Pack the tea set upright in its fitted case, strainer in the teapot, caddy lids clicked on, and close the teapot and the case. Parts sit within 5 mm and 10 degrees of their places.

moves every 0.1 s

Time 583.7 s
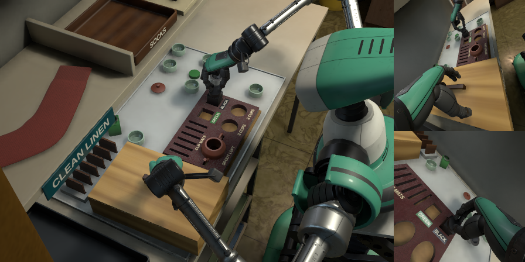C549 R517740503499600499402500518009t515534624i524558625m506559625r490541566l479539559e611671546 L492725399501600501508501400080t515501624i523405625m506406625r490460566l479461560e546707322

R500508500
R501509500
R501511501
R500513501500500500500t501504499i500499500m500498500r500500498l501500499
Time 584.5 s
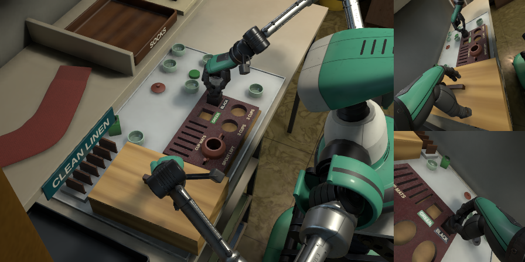C549 R518741503498600499402499517005t514537623i523557624m506556624r490540563l479539557e610671547 L492725399500600501508501400080t515501624i523405625m506406625r490460566l479461560e546707322

R498506502r500500497l501500498
R498500502t502505499r500500497l500500498
R499494502l500500498
R499492501t500495502i501503501m500503501r500500502l500500502
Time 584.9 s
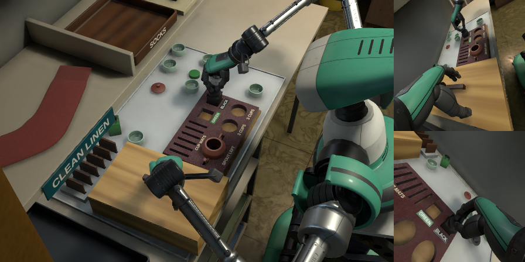C549 R517740503500600499402500518000t516542622i523557624m506556624r490540560l479539554e611671547 L491725399501600501508501400080t515501624i523405625m506406625r490460566l479461560e546708322

hold
R501497499i501502501
Rm500501501r500500502l500500502
Rr500500502
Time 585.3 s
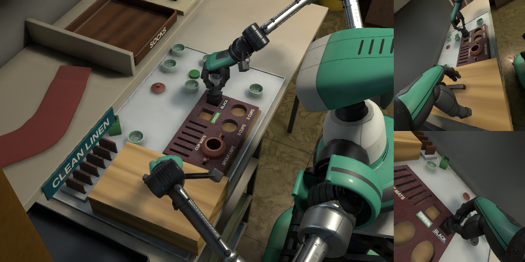C549 R518738503499600499402499518010t515535624i524559625m506559625r490540563l479539557e611670546 L492725399501600501508501400080t515501624i523405625m506406625r490460566l479461560e546707322

R505498504500497500500t500494500i500506500m500506500r500500502l500500502 L497500507t500494500i500505500m500505500
R513493511500493500500t500488500i500511500m500511500r500500502l500500502 L491501519500498500500
R522489519500488500500t500484500i500516500m500516500 L485502533500496500500t500495500i500505500m500505500e482484516
R528489524500485499500t500482500i500517500m500517500r500500501 L481504543500495500500t500494500l500500499e478479521
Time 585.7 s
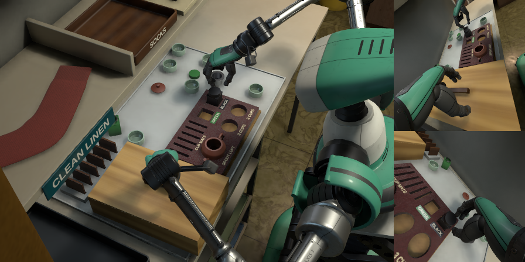C549 R522736507499600500400499509031t515524625i524570625m506570625r490540565l479539559e619675551 L488725406501600501510501401070t515496624i523410625m506411625r490460566l479461560e541704326

R531490526500484499500t500484500i500515500m500515500 L478505547500494501500t500499500m500501500l500501500
R531490526500483499500t500490500 L476507549500494501500
R531489525500483500500 L476508549500494501500
R531489525500483499500 L477509550501494501500
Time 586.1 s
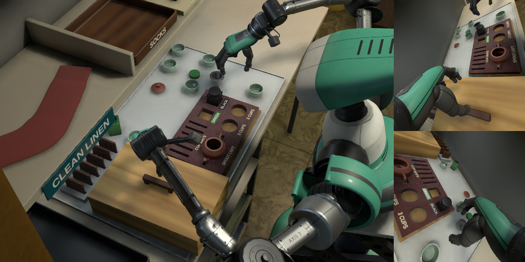C549 R534731518498600500401498486061t515509625i524585625m506585625r490540566l479539560e635696558 L478728425501600501518500402068t515494624i523411625m506412625r490460566l479462560e530696338

R531489525500483499500 L477509550501494501500l500499500e477485539
R531489525500483499500 L476509550501494501500
R532490526500483499500 L476509549500494501500
R532490526500483499500 L477510549500494501500
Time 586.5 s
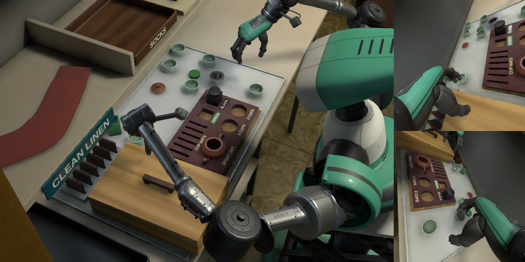C549 R547727529498600500407498463062t515508625i524585625m506585625r490540566l479539560e642715559 L468731445501600501526500403068t515495624i523411625m506412625r490460566l479461560e520691355

R530491525500484499500 L478515547501495501500
R527493522500485499500 L480523543501495501500e488503542
R520495516500489499500 L483530533501496501500
R510497508 L489532522500497501500
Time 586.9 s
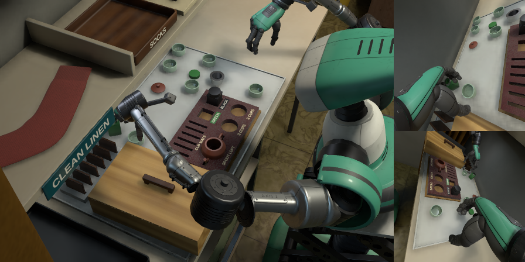C549 R557724538498600499417498445062t515508625i524585625m506585625r490540566l479539560e643725558 L459740462501600501532501405068t515495624i523411625m506412625r490460566l479461560e514692372

L494526510
L498513503501499501500
hold
hold
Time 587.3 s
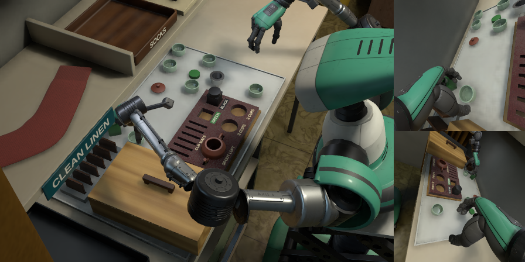C549 R558724539499600500417499444062t515508625i524585625m506585625r490540566l479539560e643725558 L457747465500600501534501406068t515495624i523411625m506412625r490460566l479461560e513695374

L500500500
hold
R500500500 L500504500t500498500
L500510500499500500500t500493500i500503500m500503500r500500499l500500499
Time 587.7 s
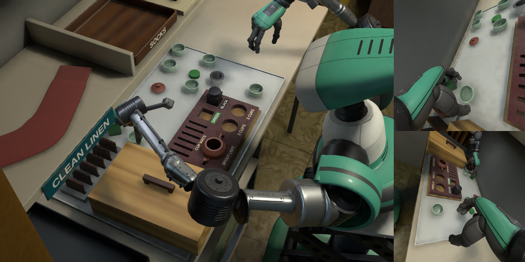C549 R558724539499600500417499444062t515508625i524585625m506585625r490540566l479539560e643725558 L457747465500600502534501406068t515494624i523411625m506412625r490460566l479461560e513696374

L499515499t500497500i500502500m500502500r499500500l500501500
L499517500t500496500i500502500m500502500r499500500
L500512500t500501500i500502500m500502500r500500501
L501506500l501500500
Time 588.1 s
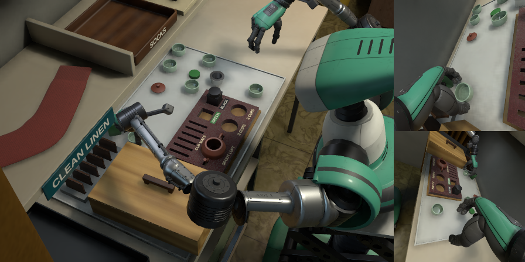C549 R557724539499600500417499444062t515508625i524585625m506585625r490540566l479539560e643725558 L457753465500600501534500406060t515490624i523414625m506414625r490460566l478461560e512698375

Lm500501500
hold
hold
Lt500495500i500505500m500505500
hold
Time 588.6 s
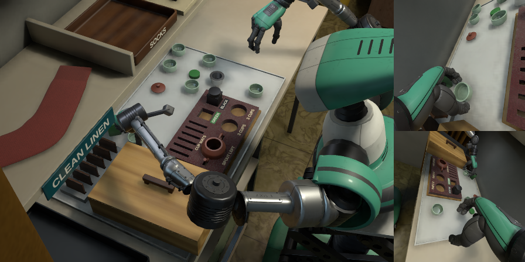C549 R558724539499600500417499444062t515508625i524585625m506585625r490540566l479539560e643725558 L457754465500600501534501406059t515490624i523416625m506416625r490460567l479461560e512698375

Lt500495500i500505500m500505500
Lt500496500i500505500m500505500
Lt500496500i500505500m500505500
Lt500496500i500505500m500505500
Lt500501500i500501500m500501500
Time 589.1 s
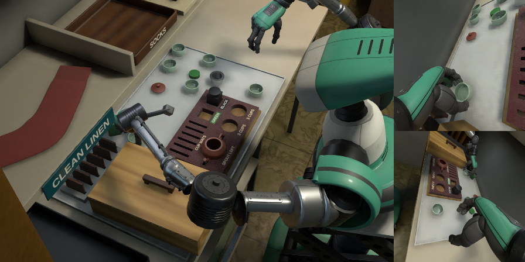C549 R558724539499600500417499444062t515508625i524585625m506585625r490540566l479539560e643725558 L457754465500600501534501406046t515485624i523424625m506424626r490460567l479461560e512698375

Lt500495499i500501499m500502499r500500499l500500499
Lt500489499i500504500m500504499r500500497l500500498
Lt501484498i500506499m500506498l501500497
L503493500t501486498m500507498r500500497e502493499
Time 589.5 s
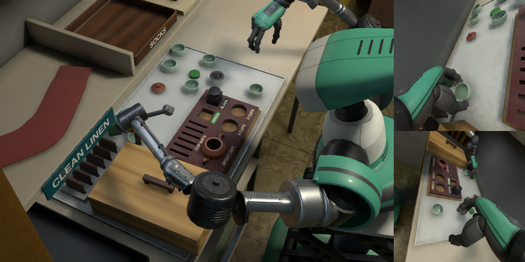C549 R558724539499600500417499444062t515508625i524585625m506585625r490540566l479539560e643725558 L457754465500600501534501406044t515483624i524424625m506424625r490460564l479461558e512698375

L507482501t501485498i499508499m500509498r500500497l501499497e503489498
L518476503i499508499r500500497e505484494
L534479504r500500497l500500498e506483488
L547485506r500500497l500500498e509480486
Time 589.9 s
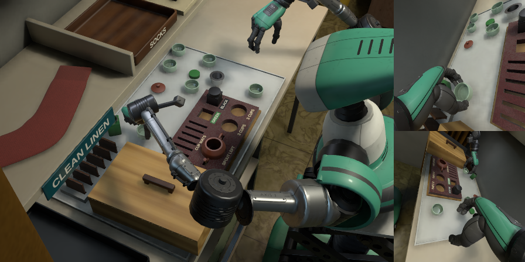C549 R557724539499600500417499444062t515508625i524585625m506585625r490540566l479539560e643725558 L467746467500600501534501406043t515483624i524425625m506425625r490460560l479461554e514693372

L552487507e510480486
L553491507r500499497l500499498e510481490
L552493507e510481493
L552494508500501499500e510481496
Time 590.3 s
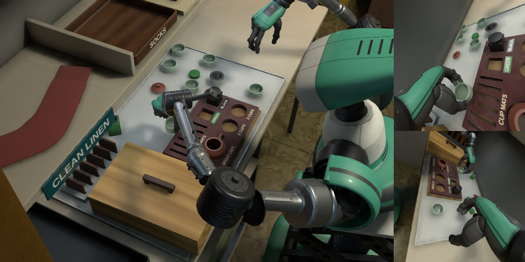C549 R557724539499600500417499444062t515508625i524585625m506585625r490540566l479539560e643725558 L489742470500600501534501406043t515483624i524425625m506425625r490459557l479460552e518684367

L553493508r499499499l500499499
L554495507
L553494508
L553496508r500498499l500499499e505489505
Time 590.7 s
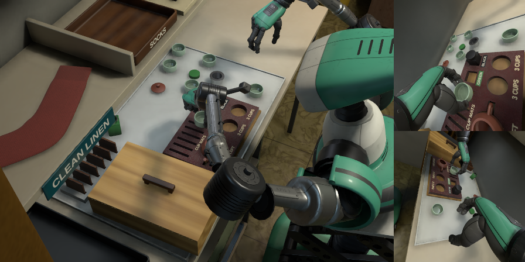C549 R558724539499600500417499444062t515508625i524585625m506585625r490540566l479539560e643725558 L511740474500600501533501406043t515483624i524425625m506425625r490458557l478459551e522677368

L553498508
L546504506
L535512505
L521513503501500499500
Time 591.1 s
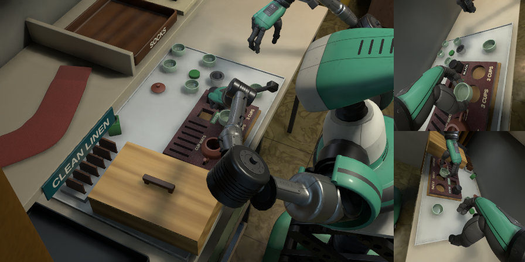C549 R558724539499600500417499444062t515508625i524585625m506585625r490540566l479539560e643725558 L528743477501600501533500406043t515483624i524425625m506425625r490457556l478458551e524673372

L509508501
hold
hold
hold
hold
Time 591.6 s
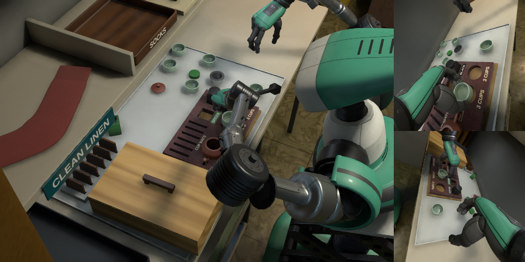C549 R558724539499600500417499444062t515508625i524585625m506585625r490540566l479539560e643725558 L529744477501600501533501406043t515483624i524425625m506425625r490457556l478458551e523673373

L500501501499500500500
L500503501
L501506501
L501509500
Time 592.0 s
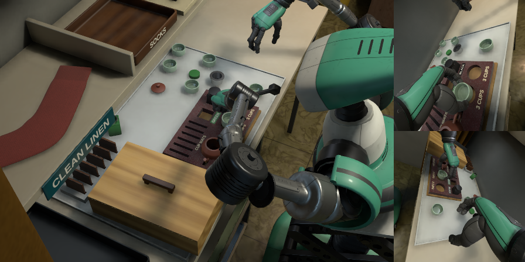C549 R558724539499600500417499444062t515508625i524585625m506585625r490540566l479539560e643725558 L529746477501600500533500406043t515483624i524425625m506425625r490457556l478458551e523673374

L500510500t502485498
L500510500
L500508500
L500507500e500499502
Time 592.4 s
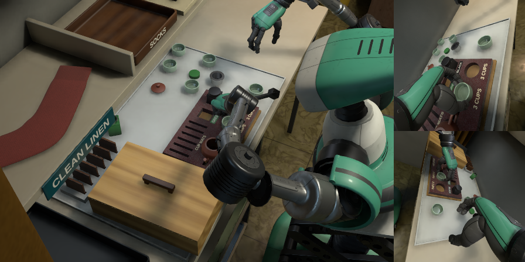C549 R558724539499600500417499444062t515508625i524585625m506585625r490540566l479539560e643725558 L529750477502600500533500406043t516483625i524425625m506425625r490457556l478458551e522674375

hold
hold
hold
L500501499t500492499i499504499m500504499
Lt499500500i500501500m500501500
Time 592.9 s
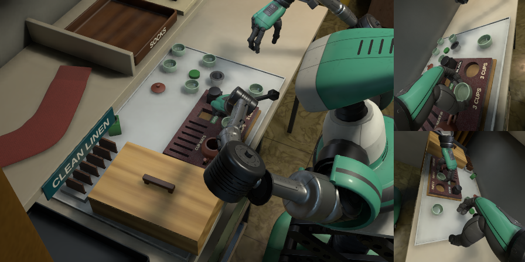C549 R558724539499600500417499444062t515508625i524585625m506585625r490540566l479539560e643725558 L529751477501600501533500406044t516484625i524425625m506425625r490457556l478458551e522674376

Lt500501500i500499500m500499500
Lt500501500i500498500m500498500
L500499500t500501500i500497500m500497500
L500497501t500502500i500497500m500496500
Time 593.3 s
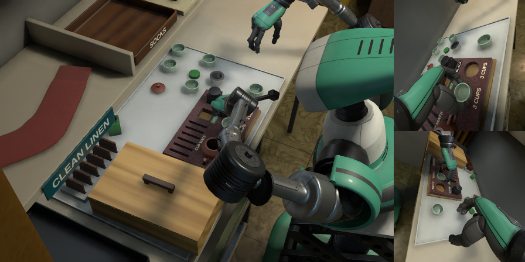C549 R558724539499600500417499444062t515508625i524585625m506585625r490540566l479539560e643725558 L529751477501600500533500406048t516486625i524423625m506423625r490457556l478458551e522674375

L499486503t500507500i500492500m500490500r500502503l500502503
L497475506t500509500i500490500m500490500r500503504l500501503
L490469517r500502505l501502506
L483471528r500500502l501500504e500497520
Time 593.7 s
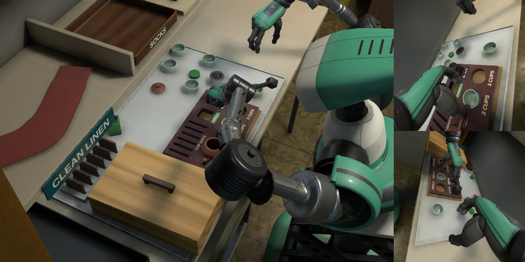C549 R558724539499600500417499444062t515508625i524585625m506585625r490540566l479539560e643725558 L526741482501600501533500406067t516495625i524412625m506412625r490460561l478460555e523673376

L477479538t499501500r500499504l500500503e498500531
L475487542l500500502e497504536
L473495543r500499503
L473499544r500500502
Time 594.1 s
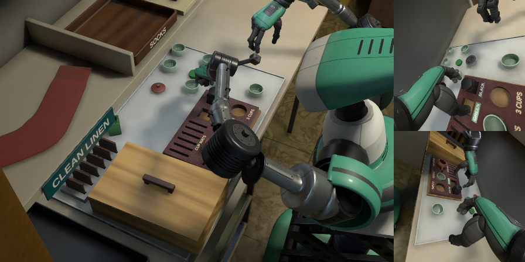C549 R558724539499600500417499444062t515508625i524585625m506585625r490540566l479539560e643725558 L515736499502600500533499406068t515495625i524412625m506412625r490458564l478460558e521675390

L472504544501499501500l500500501
L473507544r500501501
L474512543r500501501e504520543
L476516539l501501501e505523541
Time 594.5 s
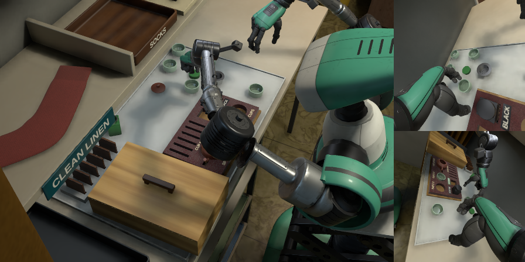C549 R558724539499600500417499444062t515508625i524585625m506585625r490540566l479539560e643725558 L503740516502600500534499406068t515495625i524412625m506412625r490460566l478460559e520683408

L482521529
L488523518
L494516508
L497506503
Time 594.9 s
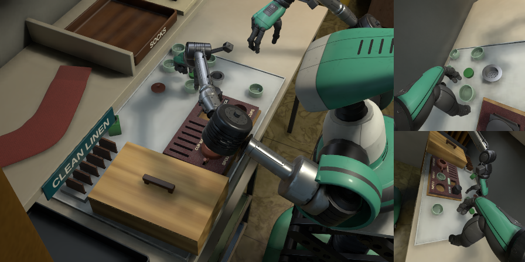C549 R557724539499600500417499444062t515508625i524585625m506585625r490540566l479539560e643725558 L498747523501600500534500406068t515495625i524412625m506412625r490460566l479461560e521691418

hold
hold
L501506500t500499500i500503500m500503500
L501512500501500501500t500497500
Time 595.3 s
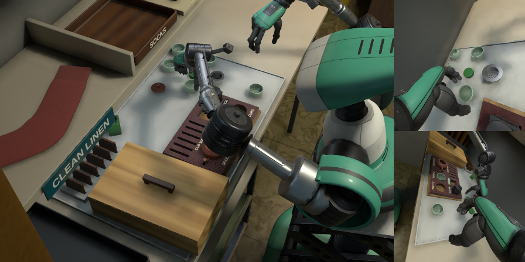C549 R558724539499600500417499444062t515508625i524585625m506585625r490540566l479539560e643725558 L498749523501600501534500406066t515495625i524413625m506413625r490460566l479461560e521692418

L501516500
L500514499t500499500i500501500
L500508499t500495500i500504500m500503500r500500499l500500499
Lt500501500i500501500m501500500r500500501l501500500
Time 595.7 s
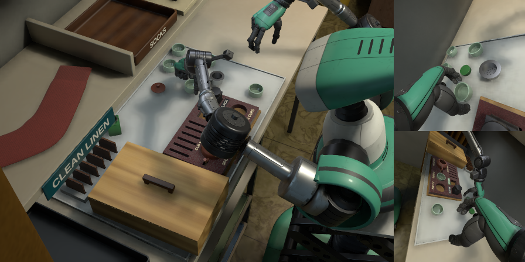C549 R558724539499600500417499444062t515508625i524585625m506585625r490540566l479539560e643725558 L498753523500600501534501406060t515491625i524417625m506416625r490460566l479461559e520694418

Lt500496500i500502500m500502500r500500499l500500499
Lt500500499i500498500m500499500r500500501l500500501
L500500500t500499500i500503500m500503500
Lt500496500i500505500m500505500
Lt500495500
Li500505500m500505500
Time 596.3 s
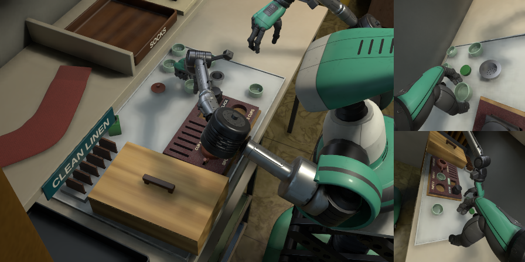C549 R558724539499600500417499444062t515508625i524585625m506585625r490540566l479539560e643725558 L498753523500600501534501406052t515487625i524421625m506420625r490460567l479461560e520694418

Lt500496500i500505500m500505500
Lt500496500i500505500m500505500
Lt500501500i500505500m500505500
Lt500497500i500501500m500501500r500500499l500500499
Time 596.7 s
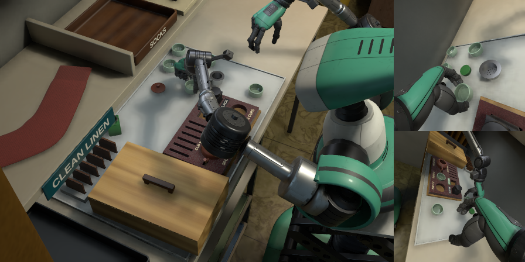C549 R558724539499600500417499444062t515508625i524585625m506585625r490540566l479539560e643725558 L498753523500600501534501406046t515487624i524426626m506425626r490460567l479461560e520694418

Lt501490499i499503499m500502499r500500497l500500498
Lt501483498i499504499m500504498l501500497
L501497500i499506499m500506498r500500497
L501485500t501485498i499508499m500508498r500500497l501499497e503491500
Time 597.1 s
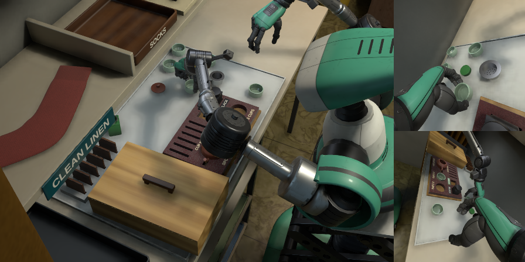C549 R557724539499600500417499444062t515508625i524585625m506585625r490540566l479539560e643725558 L499753523500600501534501406044t515483624i524425625m506424625r490460563l479461557e520694418

L503472498i499509499r500500497
L511463490r500500497l500500498
L521460482r500500497l500500498
L527459477e503469475
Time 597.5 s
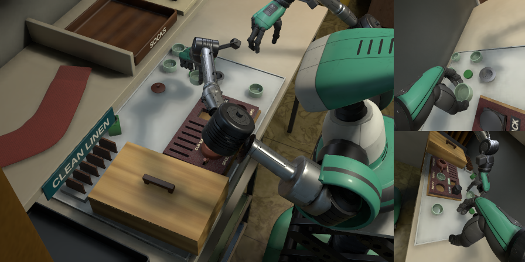C549 R558724539499600500417499444062t515508625i524585625m506585625r490540566l479539560e643725558 L504738519500600502534502406043t515484625i524425625m506425625r490460559l479460554e521686413

L531464474r500499497l500499498e505469473
L536476470499500500500e506471471
L540489467e506475469
L542498465r499499499l500499498e507478469
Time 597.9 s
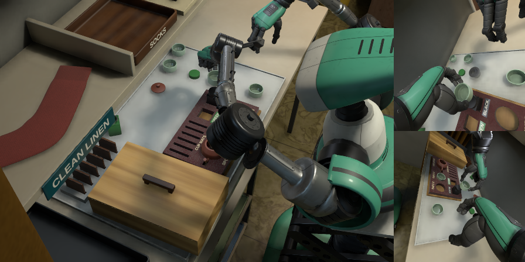C549 R558724539499600499417499444062t515508625i524585625m506585625r490540566l479539560e643725558 L520729507499600501534502406043t515484625i524426625m506425625r490459557l479459552e524673401

L542503465e507482471
L539515468e507486477
L534525472t500485498r500498499e501496484
L523533481e493507493
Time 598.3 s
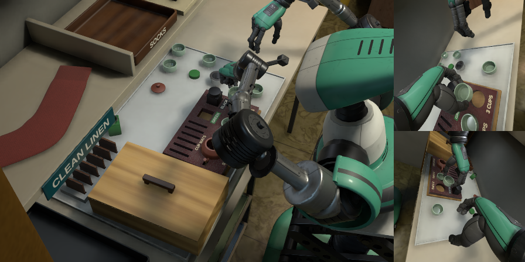C549 R558724539499600500417499444062t515508625i524585625m506585625r490540566l479539560e643725558 L535737494499600501534501406043t515484625i524426625m506425625r490457556l478458551e527668391

L512532490
L504520496
hold
hold
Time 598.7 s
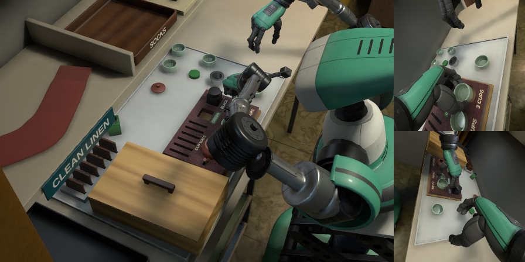C549 R558724539499600500417499444062t515508625i524585625m506585625r490540566l479539560e643725558 L537744493500600501534501406043t515484625i524426625m506425625r490457556l478458551e524670391

L500499500
L500500500500500499500
L499503501501500498500
L498505502501500497500
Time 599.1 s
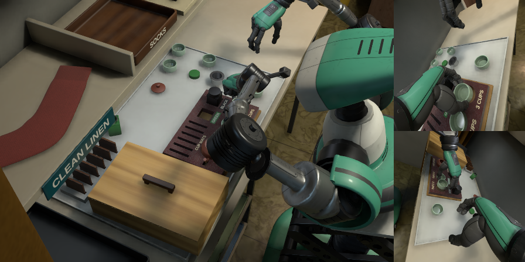C549 R558724539499600500417499444062t515508625i524585625m506585625r490540566l479539560e643725558 L537745493502600502534501406043t515484625i524426625m506425625r490457556l478458551e524671391

L498507502
L499508501
L500509500
L501510499
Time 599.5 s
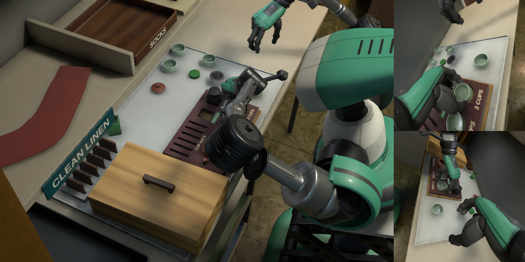C549 R558724539499600500417499444062t515508625i524585625m506585625r490540566l479539560e643725558 L537748494503600502534500406043t515484625i524426625m506425625r490457556l478458551e523673392

L501509499
L500507500
L500504500
hold
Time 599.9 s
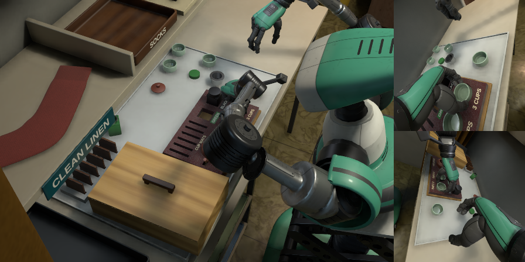C549 R558724539499600500417499444062t515508625i524585625m506585625r490540566l479539560e643725558 L537751494503600502534501406043t515484625i524426625m506425625r490457556l478458551e522674393

hold
Lt502484498i500507499m500507499
L500500500t501488498i500505499m500505499
L500501500t500496500i500502500m500502500
Lt500501500i499500500m500499500
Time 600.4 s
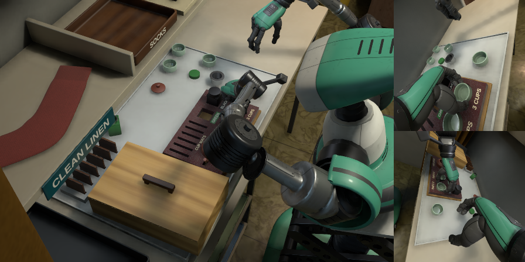C549 R558724539499600500417499444062t515508625i524585625m506585625r490540566l479539560e643725558 L537751494503600502534501406044t515484625i524425626m506425625r490457556l478458551e522674393

Lt500501500i499499500
Lt500502500i500498500m500498500
Lt500502500i500497500m500497500
L500498499t500506500i500493500m500494500r500501501l500501501
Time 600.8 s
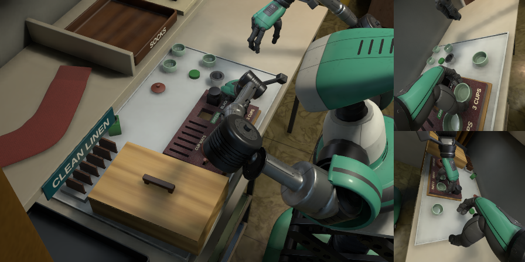C549 R558724539499600500417499444062t515508625i524585625m506585625r490540566l479539560e643725558 L537751494503600502534501406048t515486625i524423626m506423625r490457556l478458551e522674393

L497485498500499500500t500507500i500493500m500491500r500500503e503494493
L492472496500496500500t500505500m500494500r500501505l500501504e505490487
L480467489500490500500t500501500m500498500r500503505e505490480
L468472483500485500500t500499500r500502505l501501506e504492476
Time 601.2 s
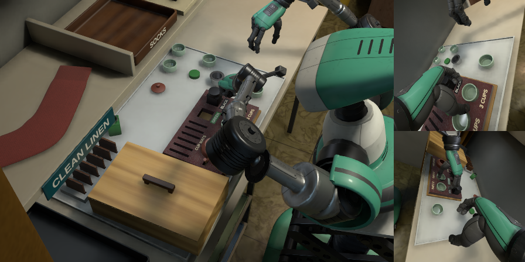C549 R558724539499600500417499444062t515508625i524585625m506585625r490540566l479539560e643725558 L533742492503600502540501408061t515492625i524416626m506415625r490459561l478460554e524671388

L461482479500482500500r500501505e504494477
L459491479500481500500l501501504e499502480
L459496481500480500500l500500502e494509483
L458498482500480500500r500500501l500500501e495508488
